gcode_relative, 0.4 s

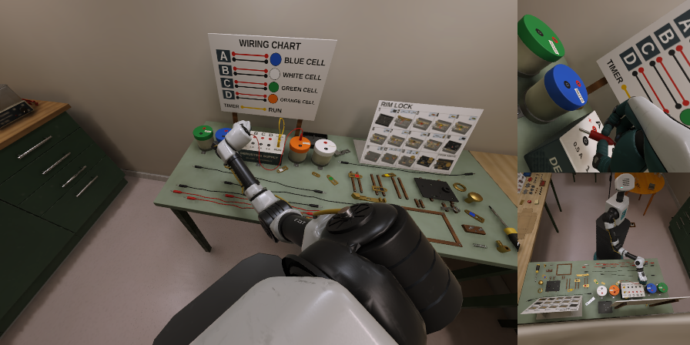R 608 -396 128, 18 -42 -89, 88 -34 34, 0, tips 18 36 106, 19 56 108, 7 45 63, -10 42 56, -22 42 51. Base. Head -38 50. Camera 57 -52 657, 50 -39 -77, -61 -79 0

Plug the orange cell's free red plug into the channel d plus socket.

G91 G1 X-19.3 Y-76.0 Z26.0 A-27.3 B12.6 C5.7 S0.0
